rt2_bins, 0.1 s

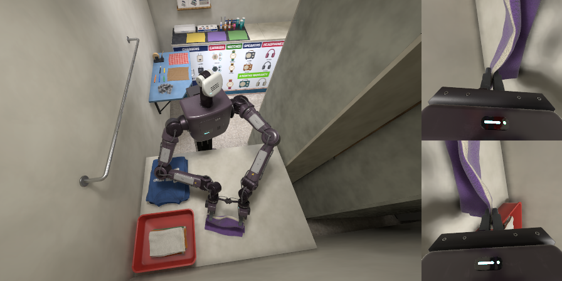R 584 -211 123, 61 -40 -69, 58 -37 73, 5. L 684 -54 124, 61 -39 -68, -58 37 -73, 5. Base. Camera 671 -229 1212, -48 19 -85, 40 92 -2

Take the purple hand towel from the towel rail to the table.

0 122 132 121 129 128 128 255 122 132 121 128 128 128 255 128 128 128
